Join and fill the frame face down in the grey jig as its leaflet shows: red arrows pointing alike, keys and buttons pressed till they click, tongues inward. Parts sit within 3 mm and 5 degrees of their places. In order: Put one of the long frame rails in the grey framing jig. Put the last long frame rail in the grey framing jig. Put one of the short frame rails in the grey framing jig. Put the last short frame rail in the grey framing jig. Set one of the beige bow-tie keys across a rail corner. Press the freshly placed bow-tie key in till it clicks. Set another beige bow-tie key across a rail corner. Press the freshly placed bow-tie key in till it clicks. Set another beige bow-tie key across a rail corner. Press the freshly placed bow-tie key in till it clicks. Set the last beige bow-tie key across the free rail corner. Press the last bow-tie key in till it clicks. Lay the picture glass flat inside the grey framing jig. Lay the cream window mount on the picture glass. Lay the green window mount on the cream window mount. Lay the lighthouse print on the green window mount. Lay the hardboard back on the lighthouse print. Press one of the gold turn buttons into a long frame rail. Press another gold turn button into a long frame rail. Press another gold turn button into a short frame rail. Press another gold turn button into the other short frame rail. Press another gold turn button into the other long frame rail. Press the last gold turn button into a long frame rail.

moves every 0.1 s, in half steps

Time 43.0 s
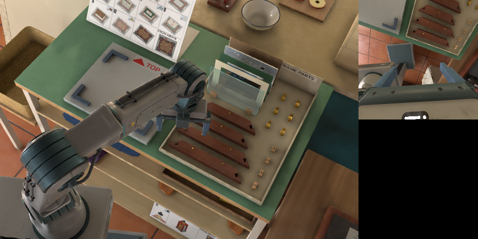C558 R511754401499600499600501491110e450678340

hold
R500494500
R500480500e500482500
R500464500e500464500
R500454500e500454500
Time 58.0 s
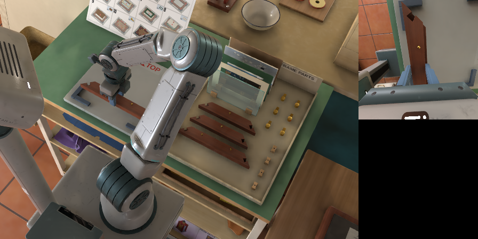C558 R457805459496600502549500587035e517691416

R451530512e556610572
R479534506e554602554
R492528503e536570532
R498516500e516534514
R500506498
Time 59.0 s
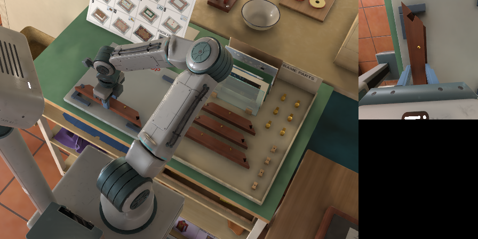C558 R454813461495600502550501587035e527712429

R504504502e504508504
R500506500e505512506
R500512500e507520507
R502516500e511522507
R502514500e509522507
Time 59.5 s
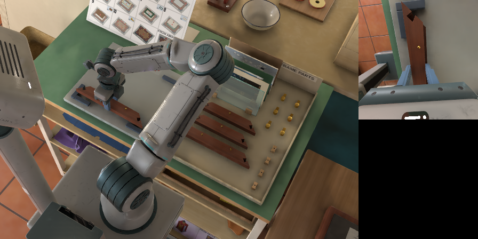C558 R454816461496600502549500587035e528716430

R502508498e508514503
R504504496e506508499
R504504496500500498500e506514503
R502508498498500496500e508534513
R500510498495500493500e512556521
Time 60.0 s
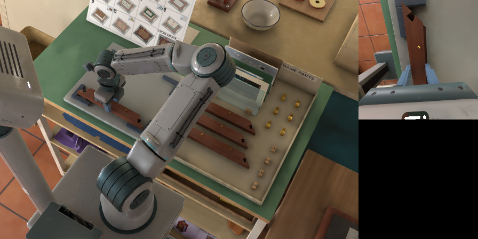C558 R454818460498600501549500587035e530721432

R500510498e518568518
R500510498500500496500e512560515
R498508498e509538509
R498504496e501520506
hold
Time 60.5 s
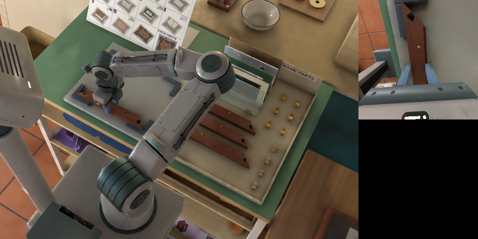C558 R454819460501600500549500587035e533733435

hold
R500502498498500500511
hold
hold
hold
R500498500
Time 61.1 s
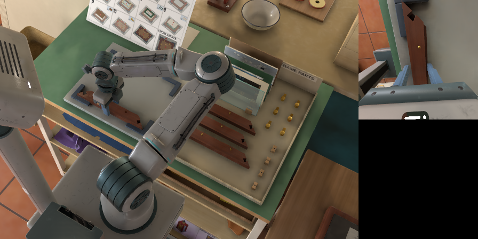C558 R454820460501600499549500587046e533734435

R500492500e500486496
R502484500e497472492
R510466497e500450480
R521452492e512448466
R546456483
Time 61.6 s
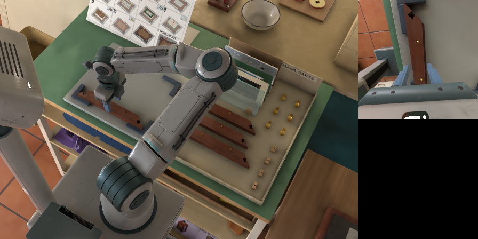C558 R457812459501600499549500587046e533725431

R573470474
R601486466
R614494459e586494392
R622500456e583502380
R624500456500500500504e574502371
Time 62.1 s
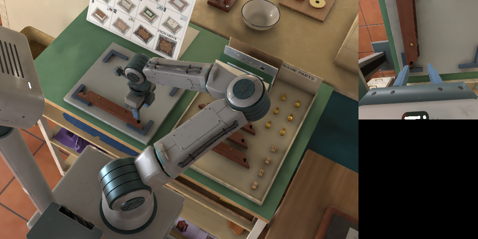C558 R484809449500600499549501587046e551722407

R626502456e563502364
R626500456e549504364
R626500456e537506363
R624500456e527508366
R624500456e516510373
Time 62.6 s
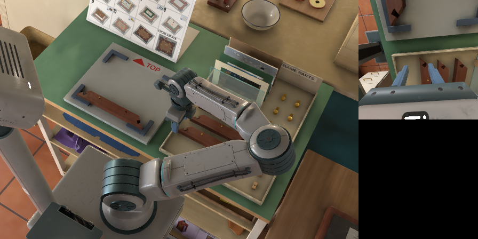C558 R515809437499600499549501587050e563723372

R624500456e505504381
R616500459e487478401
R604504462e483476423
R577516473
R552530482
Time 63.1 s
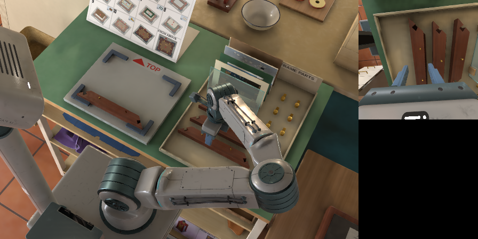C558 R540812427499600499549501587050e562722349

R527536491
R510532497
R500518500
R500508502
hold
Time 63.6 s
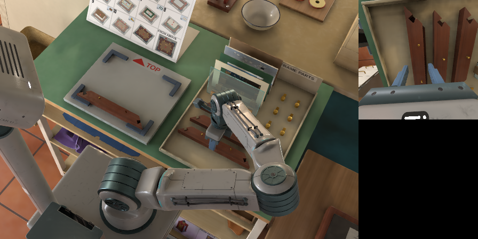C558 R543817427499600499549501587050e563725348

hold
hold
R498504500
R498512500
R498524500e501498512
R498532502e498488520
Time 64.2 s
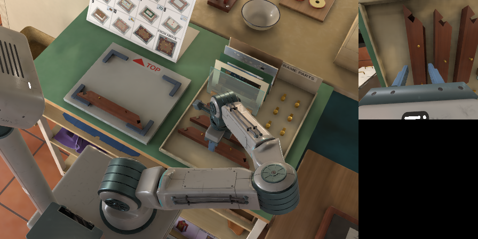C558 R542820427500600499549501587050e563726349

R500528500e498490518
R500518500
R502508500
R500504500
hold
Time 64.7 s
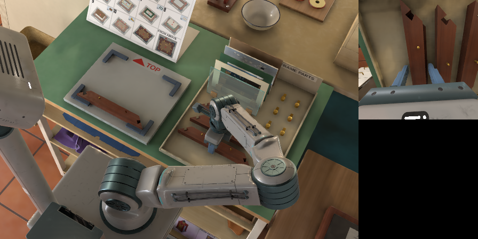C558 R542824427500600499549501587050e563725352

R500500500500500500476
hold
hold
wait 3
R498494500
R498484500
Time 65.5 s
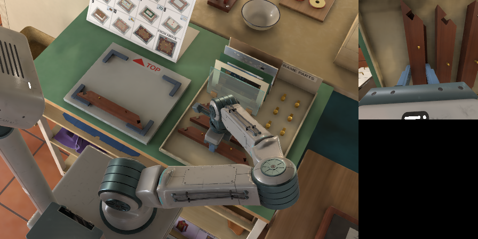C558 R542824427500600499549501587035e563725352

R496462502500504500500
R493444507500510500500
R482434518500524500500
R469436532500540500500
R455454549500558500500
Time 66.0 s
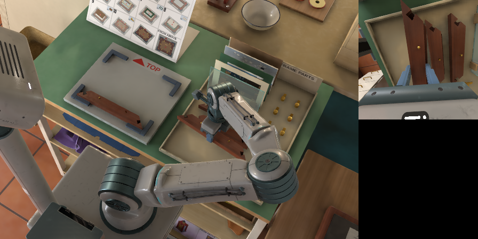C558 R539811431500600499563501578035e559716354

R446476560500572500500
R441490565498578502500
R439496565498582502500e482478593
R437500568500584500500e479482595
R437500568500584500500
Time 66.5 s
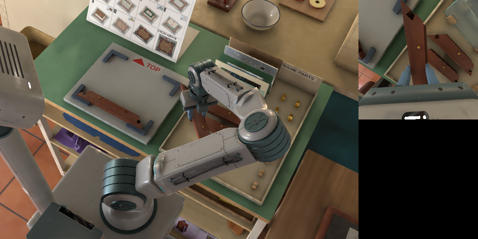C558 R525808447500600498598501520035e555708376

R437498568500582502500
R437498566498582502500
R437498568498584502500
R437500568500584502500
R437500568500584500500
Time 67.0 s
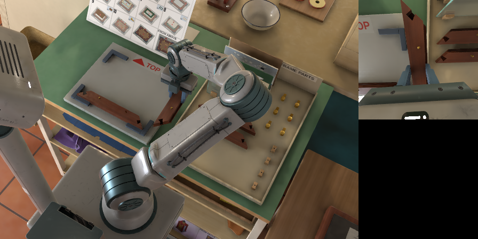C558 R509808464498600498586501449035e545704398

R437498566498584502500
R437498568498584502500
R439498567500582502500
R439498567500582502500e461514561
R437498568500582502500e478534559
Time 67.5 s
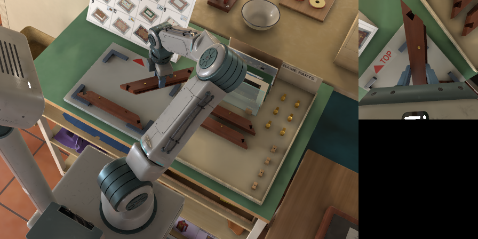C558 R493807482497600499529500404035e532703417

R439500567500584502500e478538557
R441500565500582502500e470534556
R444500559500574502500e488550550
R453504550500564502500e515586547
R470520536500546502500e528600537
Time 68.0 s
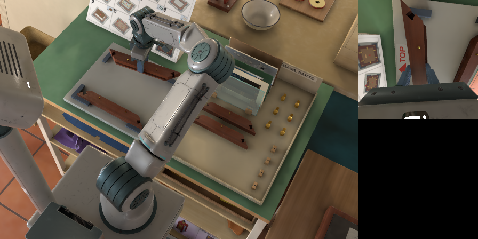C558 R479808498496600501463500407035e529717431

R482536522502530502500e525596529
R491534511502514500500e518564516
R498526502e509538509
R500514500
hold
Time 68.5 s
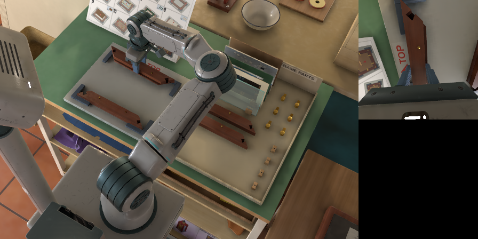C558 R476815501496600503451500413035e533732435

hold
hold
R502506498498500500500
R504512496
R502516496e502516504
R502514498e504514502
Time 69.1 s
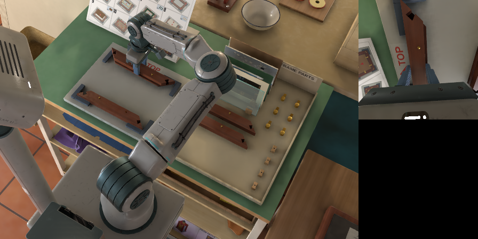C558 R477817500496600502451500413035e533734435

R504508500e500506502
R506504497e500498500
R504504498498500496500e500512504
R502508500497500494500e503532508
R502510500495500494500e505554511
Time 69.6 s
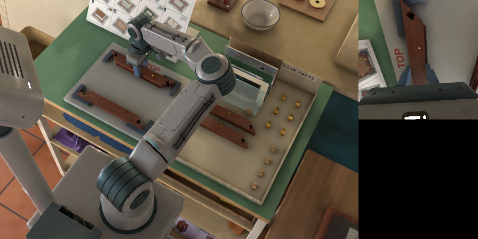C558 R477819500498600501451500413035e534737436

R502510500497500494500e507560509
R502508502e505552507
R502508504500500498500e504540504
R502504504
hold
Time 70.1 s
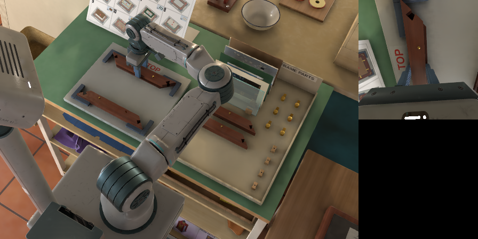C558 R477821501501600499451499413035e535748437

hold
R500502502500500500511
hold
hold
hold
R500496498
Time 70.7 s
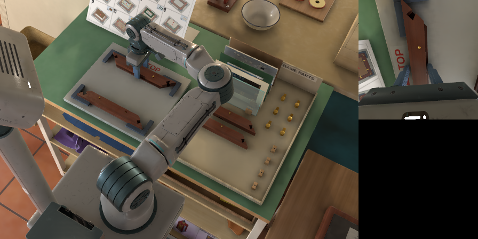C558 R478821501501600499451500413046e535749437

R500490500
R504474498e501470494
R509454493e499436488
R524446479e505406471
R544452461e513392452
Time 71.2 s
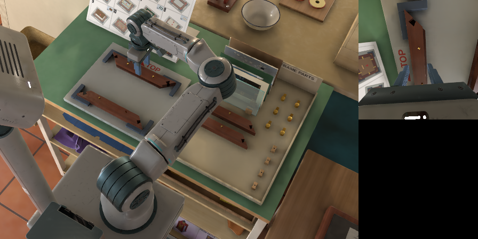C558 R480814499501600499451500413046e535737434

R568468442e533408432
R589484430
R600496420
R603500418
R601500416500500500504e561484396
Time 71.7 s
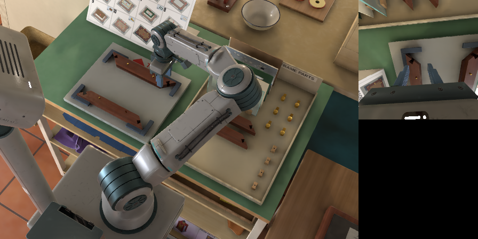C558 R501809481501600499451500413046e548722413

R601500416e556490391
R603500416e548492390
R603500416e540492389
R601500416e532494388
R601500418e524496389
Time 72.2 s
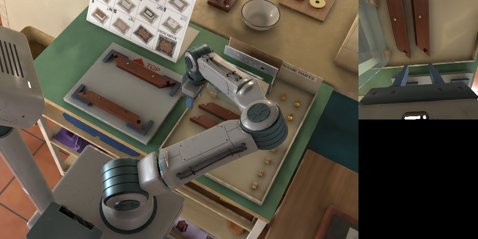C558 R527810459500600499451500413050e560720384

R596500423e516498395
R587502430e510500408
R568512444e508506429
R546528463
R526536481
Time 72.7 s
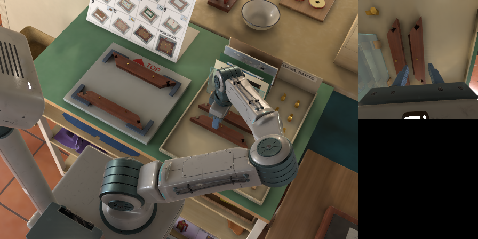C558 R546812443500600500451500413050e563721363

R511534493
R504522498
hold
hold
hold
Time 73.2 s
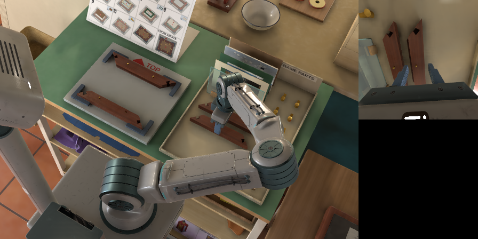C558 R548817442500600499451499413050e563723363

R500504500
R500512500
R500526500
R500534500
R500530500
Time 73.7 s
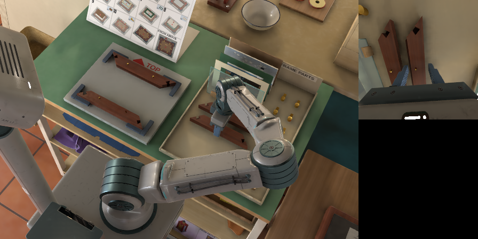C558 R548822442500600499451499413050e564726365

R500518500
R500508500
R500504500
hold
R500500500498500500476
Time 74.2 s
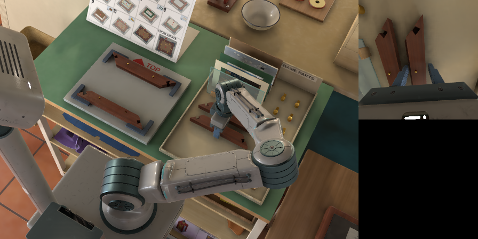C558 R548824442500600499451499413050e565727365

hold
hold
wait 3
R500494500
R498484500
R496462500502496500500
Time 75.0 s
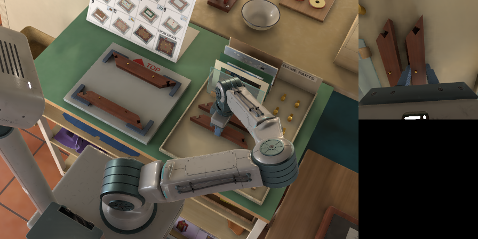C558 R548823442500600498451498413035e565726366

R488444503502490500500e489472489
R473432509500478500500e488470499
R450434520498462500500e490474515
R427450530500442500500e490484537
R410470536500428500500e494498555
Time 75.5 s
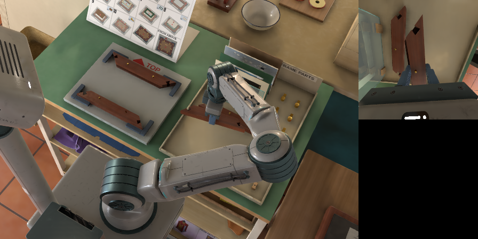C558 R538808446500600499475499403035e562720367

R400488540500420500500e498510569
R396496542500418500500e497516579
R396500542500416500500e492520587
R396500542500418500500e486520590
R396500540500418502500e482520591
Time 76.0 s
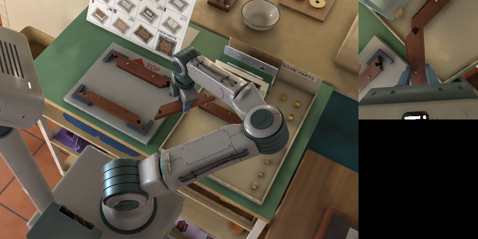C558 R513807456501600499546499411035e560723388

R400500540500422502500e470502588
R415504534500432500500e461486579
R432512526500446500500e467494564
R456524517502466502500
R479538508500482502500
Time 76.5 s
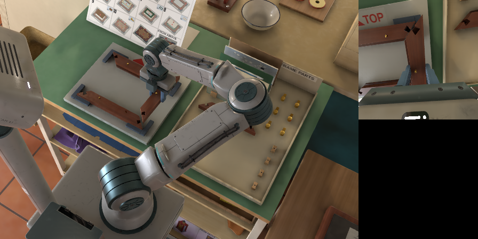C558 R493809464501600499585499448035e553724406

R492532503
R498518502500498500500
R500506500
hold
hold
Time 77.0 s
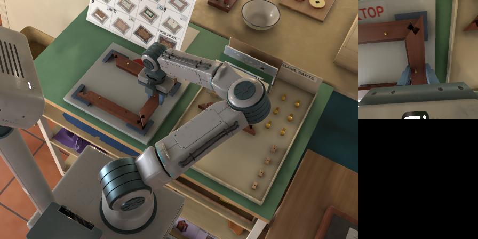C558 R492814465500600499587500451035e553727409

hold
R500504500500500498500
R500510500
R500514500
R500514500
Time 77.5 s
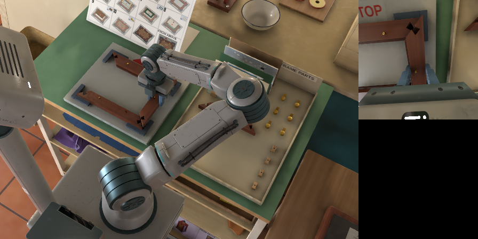C558 R492816465501600499587499451035e552727410

R496510502
R492506503
R492506503
R496508502
R498510502
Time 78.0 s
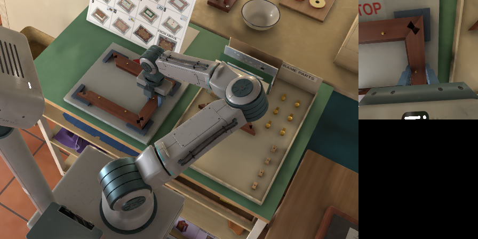C558 R491818465501600499587499451035e552728411

R498512500e494494505
R500514500e491486505
R502512500e490484503
R504508498e494490501
hold
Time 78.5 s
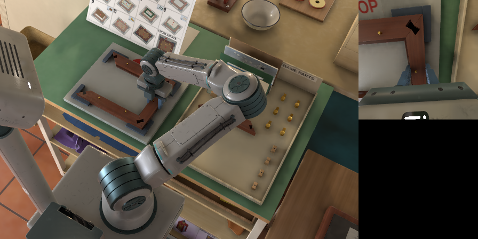C558 R491821465501600499587499451035e550726412

hold
R502502500
hold
hold
R502502500500500500511
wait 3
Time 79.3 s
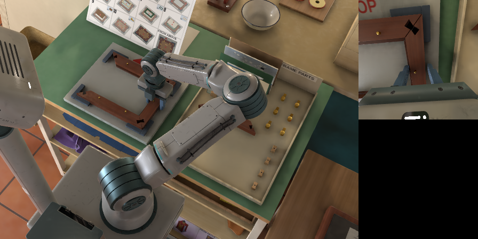C558 R492821465501600499587499451046e550726412

R500496500
R500492500
R502476500500498500500
R506454497500496500500
R522436496500486500500
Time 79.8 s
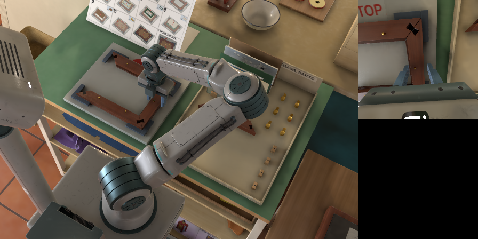C558 R492815465501600499588499453046e550723410

R543428493500470500500
R569438490500452500500e532490430
R593460485500434500500e543512421
R609480484500424500500e547528416
R617492481500418500500e541530417
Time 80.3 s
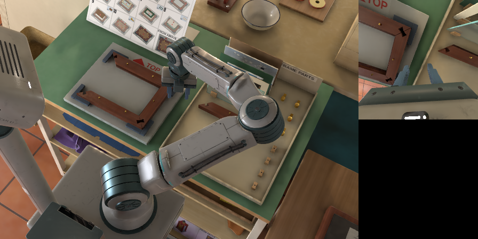C558 R514803462500600500600500502046e558722392

R617498481500416500516e529520422
R617502481500416498500e514496432
R617502483500416498500e511498438
R615500483500418498500e510500447
R605500484500424500500e505500457
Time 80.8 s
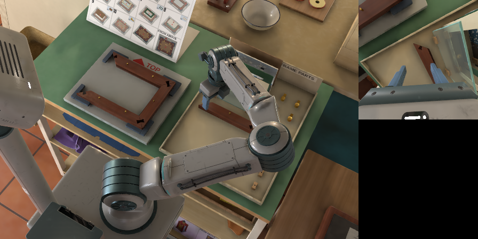C558 R543803457499600500573501568062e563725375

R589500486500436500500
R563506489500454498500
R538518494500472498500e505510491
R516536498500486498500e499496506
R504554502e500500514
